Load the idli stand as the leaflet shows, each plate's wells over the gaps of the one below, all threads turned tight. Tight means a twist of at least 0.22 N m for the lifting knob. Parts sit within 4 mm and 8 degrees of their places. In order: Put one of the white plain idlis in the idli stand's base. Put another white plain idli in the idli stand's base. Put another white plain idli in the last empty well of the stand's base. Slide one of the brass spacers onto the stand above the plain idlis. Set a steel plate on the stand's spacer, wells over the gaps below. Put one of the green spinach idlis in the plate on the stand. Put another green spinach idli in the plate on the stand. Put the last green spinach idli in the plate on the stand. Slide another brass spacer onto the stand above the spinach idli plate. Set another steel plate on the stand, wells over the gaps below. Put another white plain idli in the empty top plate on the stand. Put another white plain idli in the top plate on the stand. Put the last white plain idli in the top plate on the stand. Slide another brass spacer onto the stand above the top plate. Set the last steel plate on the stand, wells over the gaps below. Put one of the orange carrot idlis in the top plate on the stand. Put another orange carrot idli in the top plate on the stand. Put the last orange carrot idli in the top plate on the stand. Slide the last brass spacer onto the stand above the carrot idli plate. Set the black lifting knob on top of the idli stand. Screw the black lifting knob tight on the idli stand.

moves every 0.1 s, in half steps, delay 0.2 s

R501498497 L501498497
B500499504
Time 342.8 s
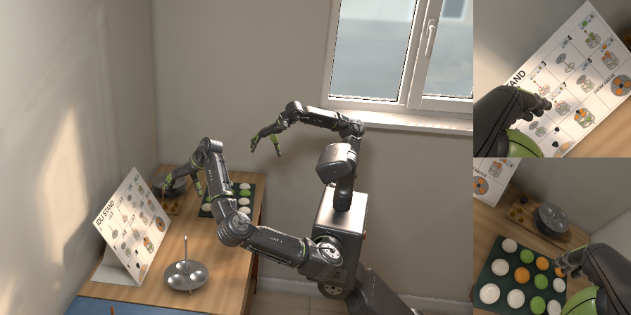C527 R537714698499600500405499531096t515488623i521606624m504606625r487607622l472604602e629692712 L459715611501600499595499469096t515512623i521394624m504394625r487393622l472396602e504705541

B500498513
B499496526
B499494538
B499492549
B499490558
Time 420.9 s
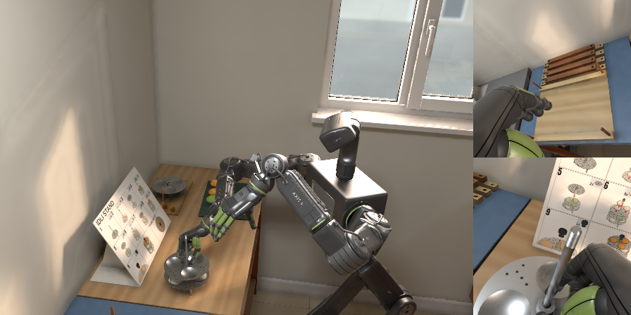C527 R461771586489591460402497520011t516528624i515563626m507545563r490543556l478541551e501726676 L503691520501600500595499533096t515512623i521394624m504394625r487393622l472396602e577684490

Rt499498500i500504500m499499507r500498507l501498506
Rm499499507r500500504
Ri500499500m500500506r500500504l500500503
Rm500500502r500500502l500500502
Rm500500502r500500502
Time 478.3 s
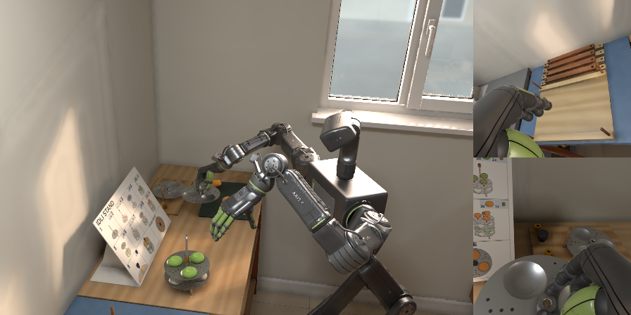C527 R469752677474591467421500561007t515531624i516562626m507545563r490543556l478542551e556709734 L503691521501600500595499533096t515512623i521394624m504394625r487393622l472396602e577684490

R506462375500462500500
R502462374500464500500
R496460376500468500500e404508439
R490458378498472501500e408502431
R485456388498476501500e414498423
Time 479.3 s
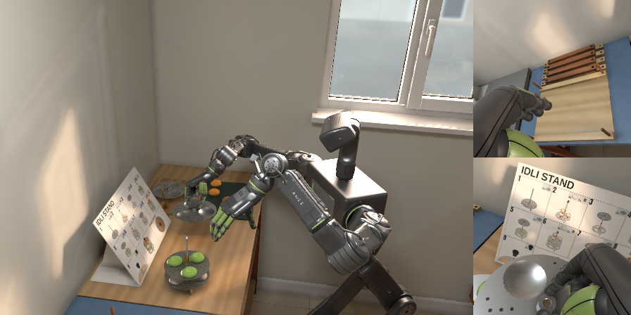C527 R466733616495591458401501513007t515531624i516562626m507545563r490543556l478542551e514712705 L503691520501600500595499533096t515512623i521394624m504394625r487393622l472396602e577684490

hold
hold
hold
hold
hold
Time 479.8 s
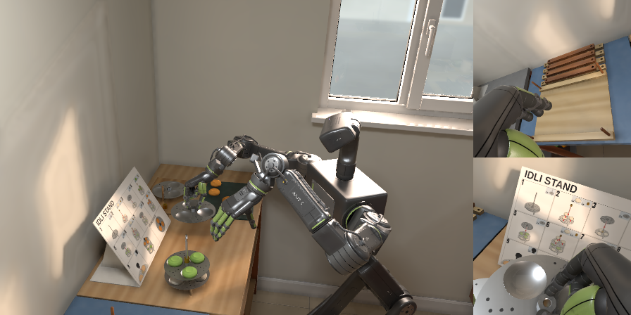C527 R466732615494590458401500513007t515531624i516562626m507545563r490543556l478542551e512712703 L503691521501600500595499533096t515512623i521394624m504394625r487393622l472396602e577684490

R502498501
hold
hold
hold
R501496489
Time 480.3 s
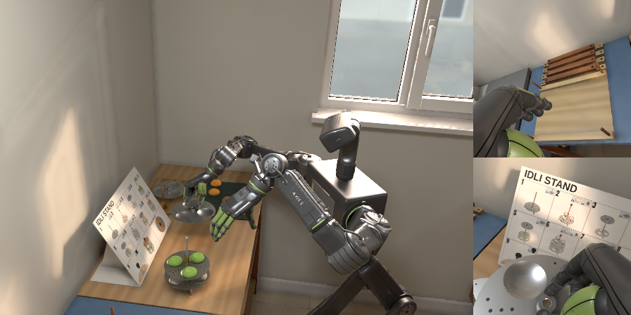C527 R465733615494590458401500513007t515531624i516562626m507545563r490543556l478542551e512712703 L503691521501600500595499533096t515512623i521394624m504394625r487393622l472396602e577684490

R500496473500502500500
R497496455502504501500t503512497
R494496439502504501500
R494498431502504501500
R495498428502504501500
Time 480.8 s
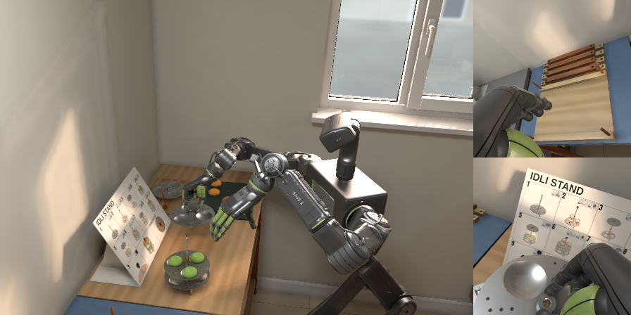C527 R464732606493591459401500515007t516531624i516561626m507545563r490543556l478542551e507712694 L503691521501600500595499533096t515512623i521394624m504394625r487393622l472396602e577684490

R496498430502504501500
R495500435502504501500
R497502447501504502500
R498502465
R499500484501502502500
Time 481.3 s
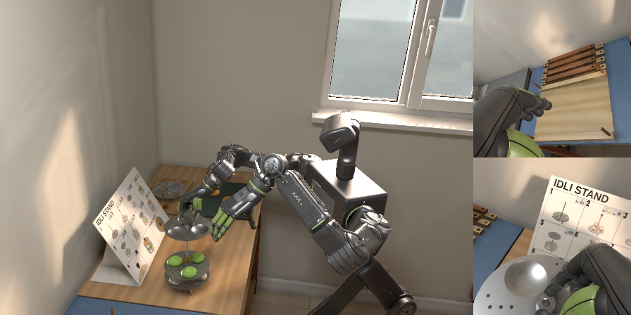C527 R462734588491592461402499519007t517531624i516561626m507545563r490543556l478542551e500712675 L503691520501600500595499533096t515512623i521394624m504394625r487393622l472396602e577684490

Re499496496
hold
hold
hold
hold
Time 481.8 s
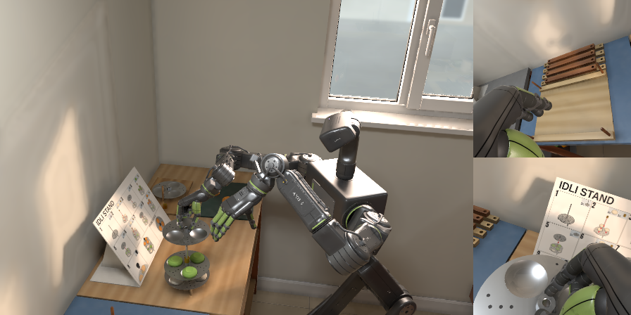C527 R462734585490592462402498520007t517531624i516561626m507545563r490543556l478542551e500711673 L503691520501600500595499533096t515512623i521394624m504394625r487393622l472396602e577684490

R502498501
R501500502t500513496
R501504502
R501504502
R502504501
R503506503
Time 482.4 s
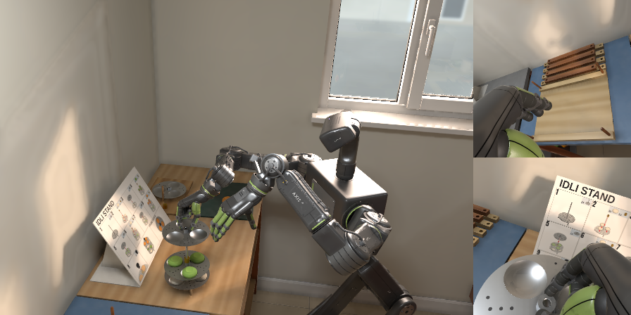C527 R462735585490592462402498520007t515531624i516561626m507545563r490543556l478542551e500711673 L503691520501600500595499533096t515512623i521394624m504394625r487393622l472396602e577684490

R503506503
R502506501
hold
hold
hold
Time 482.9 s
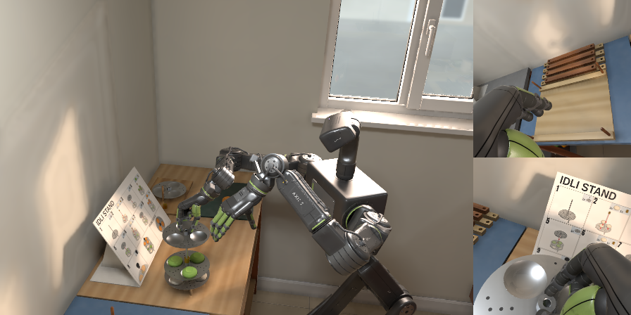C527 R462737586490592462402498520007t515531624i516562626m507545563r490543556l478542551e500713673 L503691520501600500595499533096t515512623i521394624m504394625r487393622l472396602e577684490

hold
hold
R503496503
hold
hold
hold
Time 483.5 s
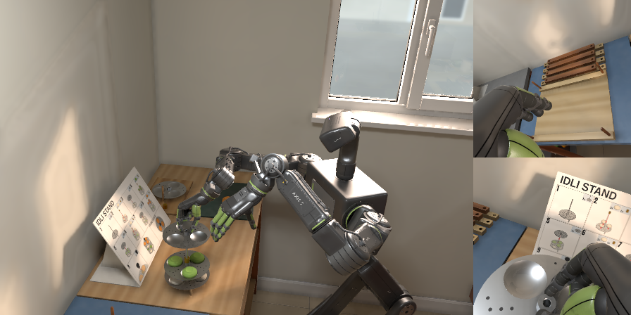C527 R462737586490592462402498520007t515531624i516562626m507545563r490543556l478542551e500713673 L503691520501600500595499533096t515512623i521394624m504394625r487393622l472396602e577684490

R502514501500498500500
R502534501
R502554501500498500500
R502566501498498501500e504532507
R502570501498498501500e505530509
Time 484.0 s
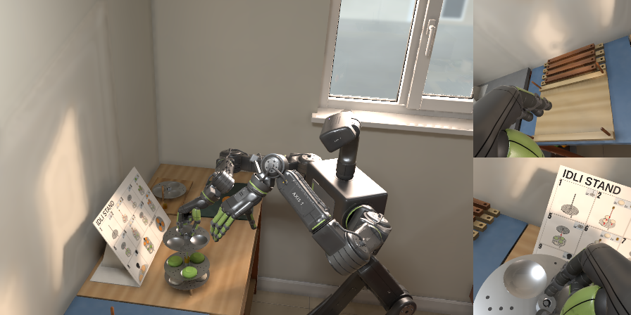C527 R462743586491592462402498519007t515531624i516562626m507545563r490543556l478542551e500715674 L503691520501600500595499533096t515512623i521394624m504394625r487393622l472396602e577684490

R501564502
R502546501
R502526501t502509497i501490497
R502510501t500503499i500497499
Rt500499500i500501500
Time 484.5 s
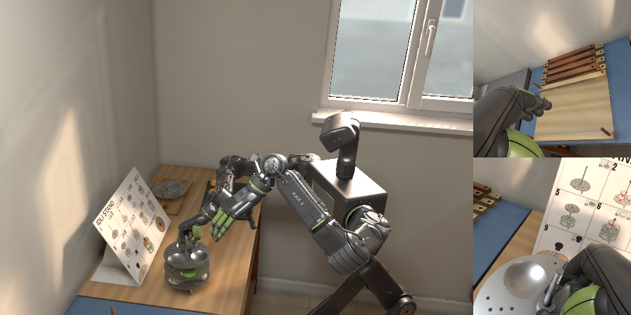C527 R462759586491592461402498518007t515531624i516562626m507545563r490543556l478542551e501723676 L503691520501600500595499533096t515512623i521394624m504394625r487393622l472396602e577684490

Rt500497500i500503500
Rt500495500i500505500
Rt500492500i500509500m500500502r500499502l500498503
Rt500495500i500506500m500499507r500498506l500499503
Rm500498508r500500505l500499504
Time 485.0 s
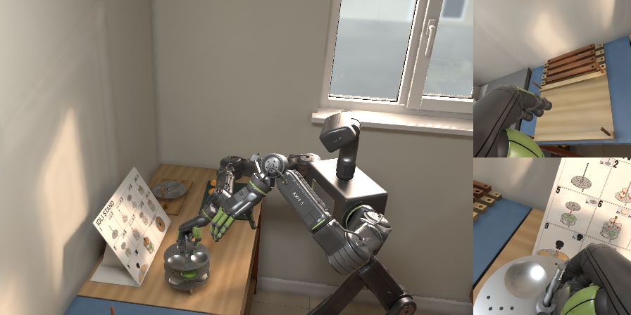C527 R462760586491592461402498518014t515527624i516566626m507545563r490543556l478542551e501724676 L503691520501600500595499533096t515512623i521394624m504394625r487393622l472396602e577684490

Rm500499507r500499503
Rm500500504r500500502
Rm500501503r500500502l500500502
Rr500500502
Rr500500502
Rr500500502l501500501
